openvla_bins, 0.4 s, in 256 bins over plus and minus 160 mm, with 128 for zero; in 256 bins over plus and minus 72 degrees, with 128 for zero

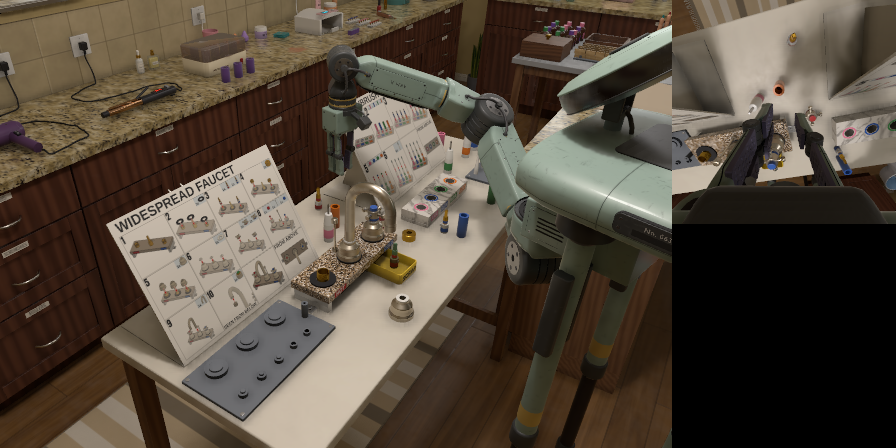R 16 -148 1388, 0 85 53, 73 -36 58, 28. Base. Camera 1664, 0 -84 -54

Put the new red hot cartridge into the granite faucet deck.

89 126 195 128 146 139 59 128 128 128
